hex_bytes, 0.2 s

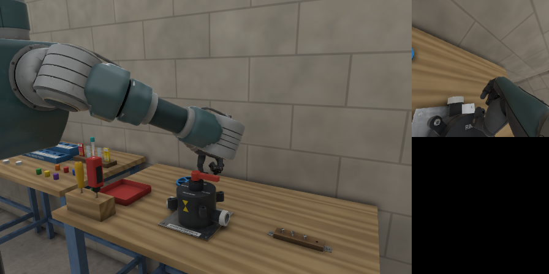R 16 400 989, 5 99 -12, 90 1 44, 10, tips 18 29 107, 18 65 108, 6 43 74, -10 40 66, -22 39 60. Base. Camera 538, 0 24 97, 100 1 0

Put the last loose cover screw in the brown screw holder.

9766827587F07D17BBE51800800800800800800800800800800800800800800800800800800
